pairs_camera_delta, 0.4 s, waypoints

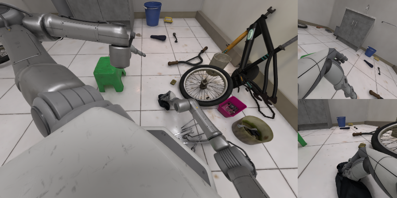R 112 -6 823, -56 23 80, 36 -80 48, 0, tips 17 42 135, 26 52 135, 7 54 137, -11 46 60. L -73 -287 577, 56 -25 79, 75 56 -36, 104, tips 9 10 133, 25 -112 135, 7 -113 135, -11 -113 131. Camera 697, 0 -57 -82

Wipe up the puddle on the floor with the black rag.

R: position x=+43 y=-5 z=+4 rotation rx=+0.2 ry=+0.1 rz=+0.1 thumb thumb_x=+5 thumb_y=+35 thumb_z=-17 index index_x=-6 index_y=-16 index_z=-8 middle middle_x=-3 middle_y=-18 middle_z=-11 ring ring_x=+0 ring_y=-1 ring_z=+1 | L: position x=+0 y=+0 z=+0 rotation rx=+0.1 ry=+0.0 rz=+0.0
